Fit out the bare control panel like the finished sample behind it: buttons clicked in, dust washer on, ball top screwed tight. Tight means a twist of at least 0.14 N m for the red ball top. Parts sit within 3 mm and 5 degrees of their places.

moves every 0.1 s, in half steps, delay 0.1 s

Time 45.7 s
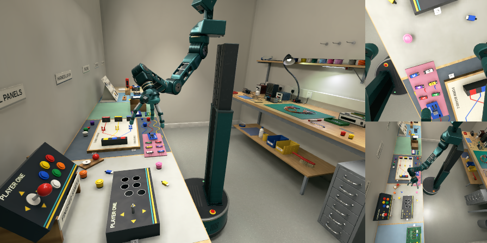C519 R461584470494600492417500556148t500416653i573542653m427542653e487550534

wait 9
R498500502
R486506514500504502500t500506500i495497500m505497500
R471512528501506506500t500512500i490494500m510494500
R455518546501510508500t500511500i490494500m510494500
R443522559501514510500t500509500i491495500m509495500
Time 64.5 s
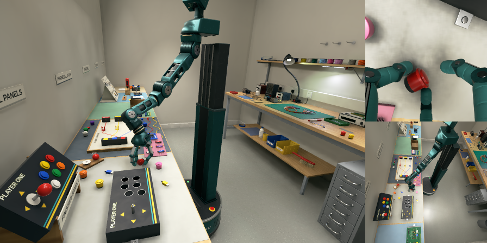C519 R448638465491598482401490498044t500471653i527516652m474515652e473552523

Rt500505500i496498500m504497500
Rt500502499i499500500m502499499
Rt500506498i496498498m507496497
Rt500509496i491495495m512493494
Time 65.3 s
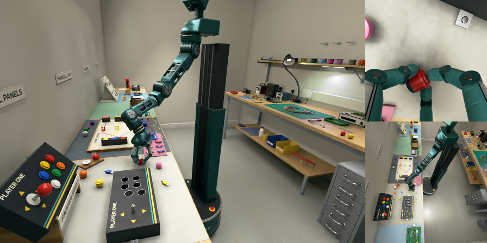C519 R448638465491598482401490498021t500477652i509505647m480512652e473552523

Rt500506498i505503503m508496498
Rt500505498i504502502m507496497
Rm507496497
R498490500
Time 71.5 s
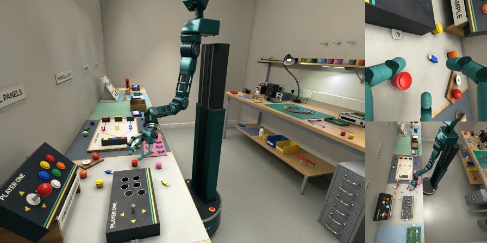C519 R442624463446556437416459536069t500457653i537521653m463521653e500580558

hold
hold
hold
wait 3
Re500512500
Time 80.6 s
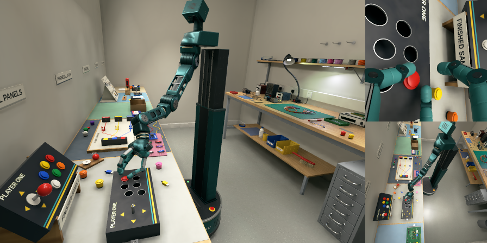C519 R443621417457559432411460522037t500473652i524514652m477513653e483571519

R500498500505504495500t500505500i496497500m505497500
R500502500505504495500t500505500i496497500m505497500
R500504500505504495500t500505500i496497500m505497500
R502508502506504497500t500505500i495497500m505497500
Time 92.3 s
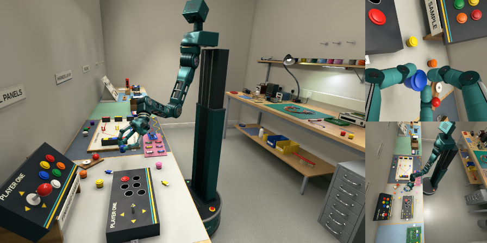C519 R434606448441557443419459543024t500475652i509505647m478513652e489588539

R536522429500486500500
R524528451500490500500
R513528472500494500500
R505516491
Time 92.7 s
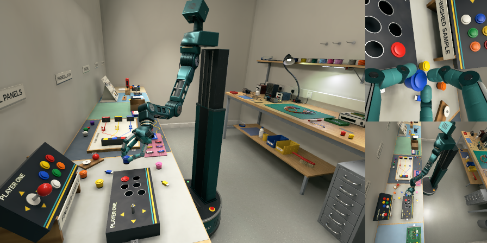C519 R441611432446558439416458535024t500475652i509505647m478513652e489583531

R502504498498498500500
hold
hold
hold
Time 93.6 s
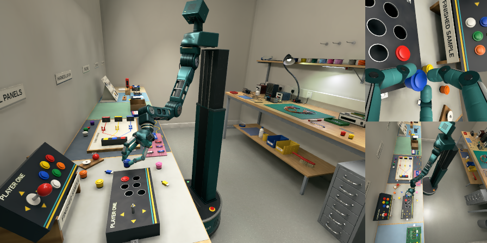C519 R442614431447557437416459534024t500475652i509505647m478513652e489584530

R498498498e495524493
Re495526493
R500498500e495528493
Re495530493
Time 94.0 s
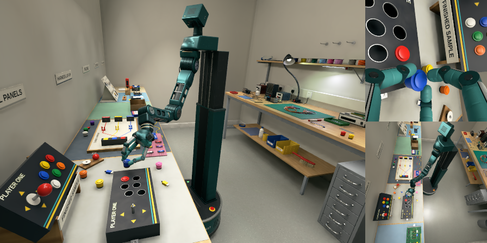C519 R442613431447557437416459534024t500475652i509505647m478513652e488589529

Re495530491
Re493530489
Re493530489
Re493530489
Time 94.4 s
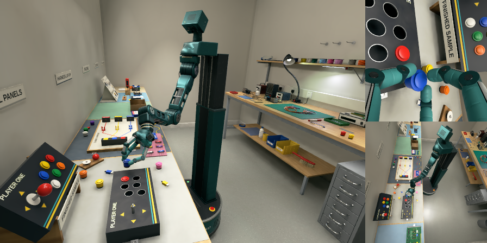C519 R442613431447557437416459534024t500475652i509505647m478513652e487596527

Re492528487
Re492528487
Re492528487
Re492526487
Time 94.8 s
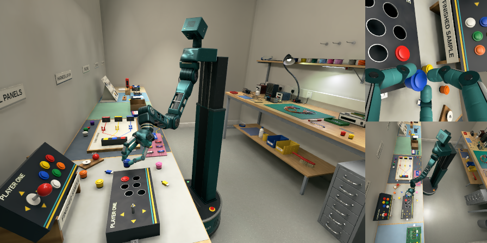C519 R442613431447557437416459534024t500475652i509505647m478513652e486603525

Re492524487
R500500500e492524487
Re493520489
Re495514491
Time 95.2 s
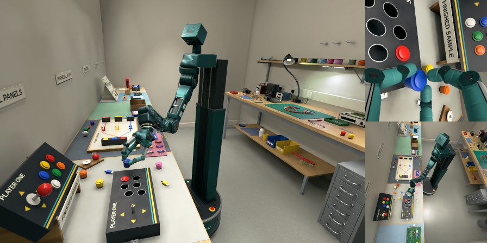C519 R442613431447557437416459534024t500475652i509505647m478513652e485608522

R500500500
Re498506496
hold
hold
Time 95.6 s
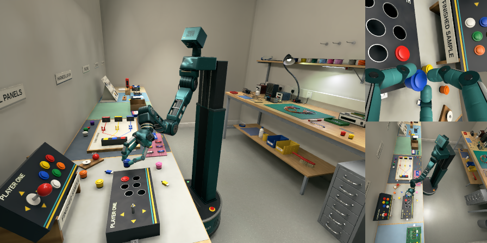C519 R442613431447557437416459534024t500475652i509505647m478513652e484610521

hold
hold
R504502483500496500500
R512500462500492498500
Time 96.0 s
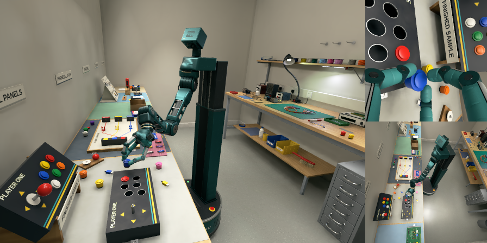C519 R442614430447557437415459534024t500475652i509505647m478513652e484611521

R517498442500488498500
R521498427500486500500
R524500417500484500500
R526502412500482500500
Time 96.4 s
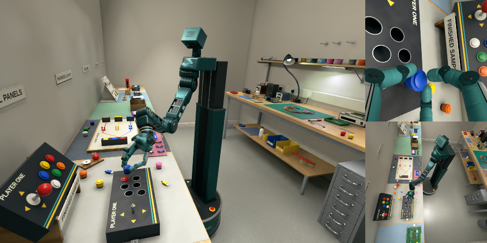C519 R446613416453558433412459526024t500475652i509505647m478513652e483604514

R524506419500484500500
R521510427500486500500
R516516448500488500500
R511518471500490500500
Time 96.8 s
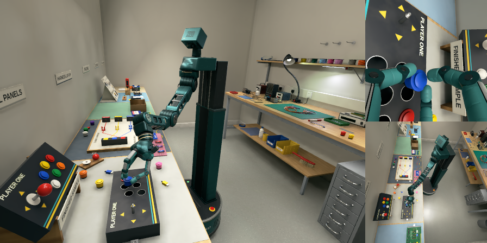C519 R451615399461558428410459516024t500475652i509505647m478513652e483590504

R505514487
hold
hold
hold
R500508500
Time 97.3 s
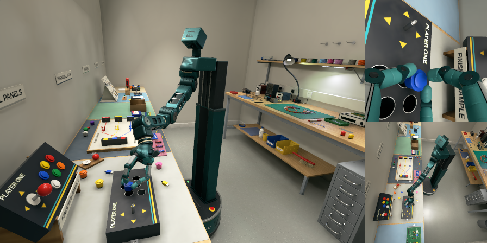C519 R452618396463558427410459513024t500475652i509505647m478513652e483585501

R500518500
R500524500
R500524500
R500514500
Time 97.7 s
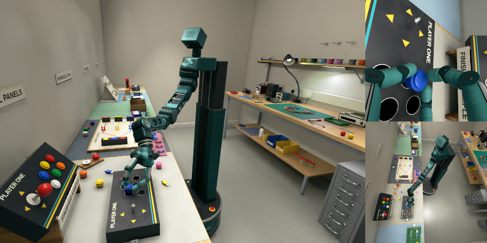C519 R452621396463558427410459513024t500475652i509505647m478513652e483585502

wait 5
R500498500
hold
hold
hold
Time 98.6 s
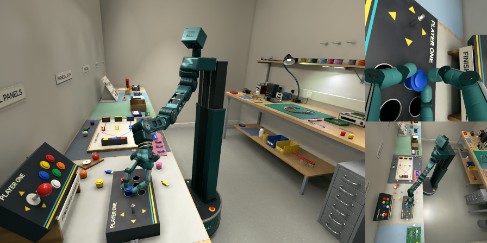C519 R452622396463558427410459513024t500475652i509505647m478513652e483585502

R500504500t500505498m507496497
R500508500t500501500m501500500
R500510500t500499500i501501500m499500500
R500508500t500499500i502501500m499501500
Rt500498499i503502500m499501499
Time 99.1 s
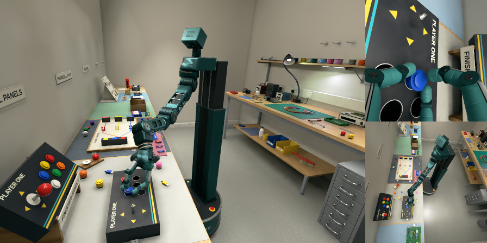C519 R452624396463558427410459513026t500473652i509505647m476514652e483585502

Rt500497500m498501500
Rt500496500i503502501m496502500
Ri506503502m497501500
Rt500499500i511506504m499501500
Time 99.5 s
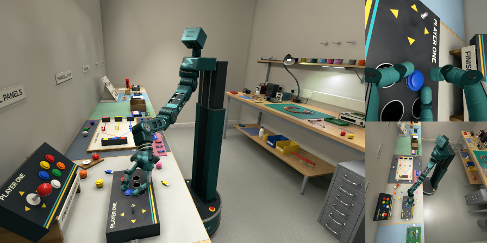C519 R452624396463558427410459513033t500470652i512507647m474515652e483585502

Ri511506504
R500498500t500502501i504502504m501499501
R500486500t500504500m503498500
R500474500500502498500t500504500m504498500
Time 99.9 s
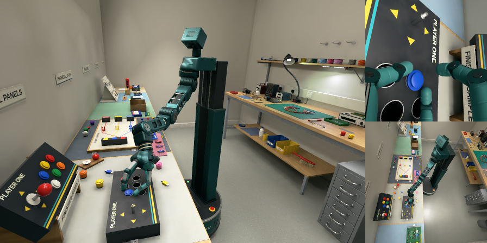C519 R452624396463558427410459513042t500469652i523513651m473516652e483585502

R500478500502508498500t500505500i496498500m504498500
R500488500504512498500t500505500i496497500m504498500
R502496500505512495500t500505500i496497500m504498500
R502500502505514495500t500505500i496498500m504498500
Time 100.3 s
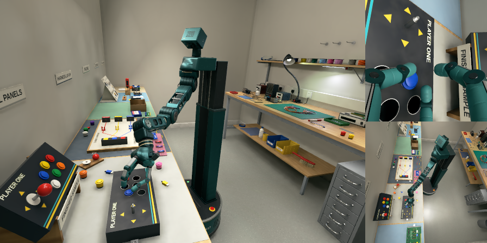C519 R452620396461559430410460517032t500475652i519511652m477513652e484584501

R500504502506514497500t500505500i496497500m504498500
R502506502506512497500t500505500i496497500m504498500
R502506502506512497500t500505500i496497500m504498500
R502508500504512498500t500505500i495497500m504498500
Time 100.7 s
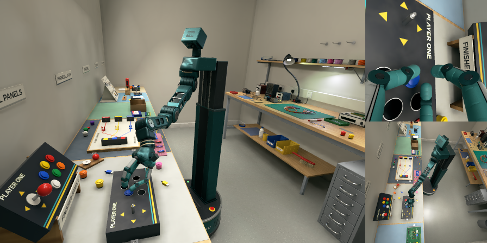C519 R453621397456564437411462524021t500481652i514508653m482511652e485582499

R502514502502508498500t500505500i495497500m504498500
R502518502t500505500i495497500m504498500
R500522502t500505500i495497500m504498500
R500526502t500505500i495497500m504498500
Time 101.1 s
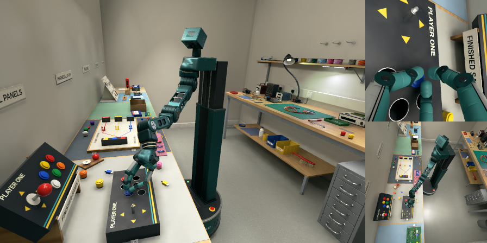C519 R453624397453565440412463529009t500488652i509505653m486508652e486582499

R502536502t500505500m504498500
R502546502504500498500t500504500m503498501
R502546504m502499501
Rm503498501
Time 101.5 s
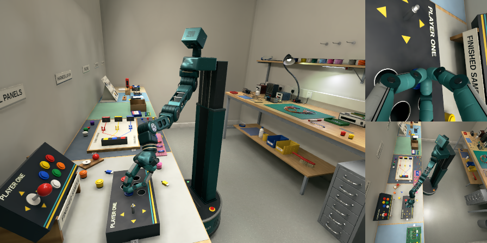C519 R453625397452563439412463530000t500493652i507504654m491505652e486581499

Rm503498501
Rm504498500
R502542502t500501500m502499500
R502518502t500492501i504503499m494504501
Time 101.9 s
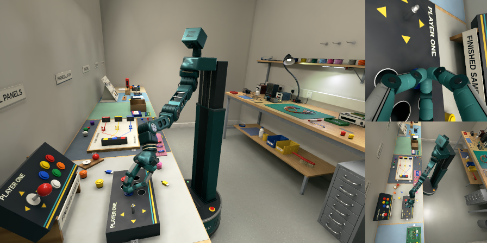C519 R453625397452563439412463530000t500493653i507504654m493504653e486581499

R502494504t500476501i519511500m480512501
R500478504t500467500i528516498m471517500
R493466509t500467500i526515499m472516500
R469460526498504502500t500483499
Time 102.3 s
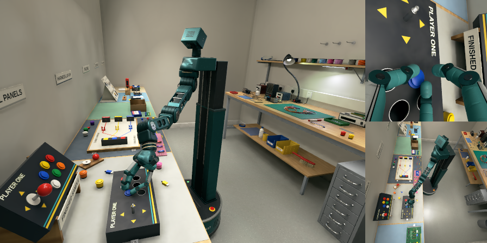C519 R453623397454566441411463528035t500473654i522512654m478513653e486582499

R444468541497506504500t500494499m493504499
R429480547497506504500
R422486552497506504500
R420490554495508505500
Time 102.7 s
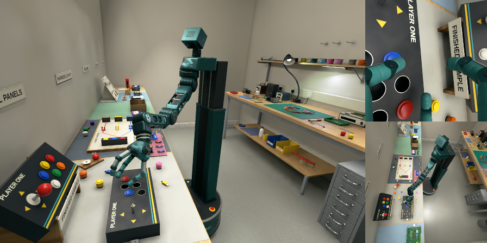C519 R442616405450563441413462532070t500457652i538522653m462522652e482587503

R420492556495508505500
R420496556497508504500
R420500556497508504500
R420506554495508505500
